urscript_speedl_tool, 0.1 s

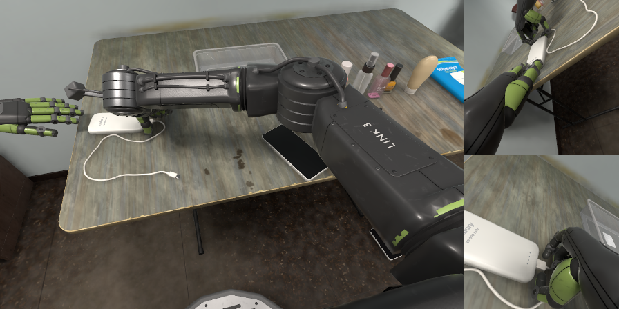R -200 453 451, -8 99 6, 8 -5 100, 12, tips 14 28 106, 17 67 107, 7 44 65, -10 42 58, -22 41 52. L -451 457 401, 17 97 19, -90 23 -38, 30, tips 56 -104 75, 26 -143 97, 4 -155 100, -18 -145 98, -40 -123 85. Camera 1191, 0 79 62, 100 0 0

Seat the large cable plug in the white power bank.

speedl(in_tool([0.000, 0.000, 0.000, 0.00, 0.00, 0.00]), a=5) # right
rq_move(201) # right
set_thumb([0.000, 0.013, -0.002]) # right
set_index([0.001, -0.014, 0.002]) # right
set_middle([0.000, 0.004, 0.012]) # right
set_ring([0.000, 0.006, 0.011]) # right
set_little([0.000, 0.000, 0.000]) # right
speedl(in_tool([0.040, -0.019, -0.078, 0.00, 0.00, 0.00]), a=5) # left
rq_move(175) # left
set_thumb([0.000, 0.000, 0.000]) # left
set_index([0.000, 0.000, 0.000]) # left
set_middle([0.000, 0.000, 0.000]) # left
set_ring([0.000, 0.000, 0.000]) # left
set_little([0.000, 0.000, 0.000]) # left
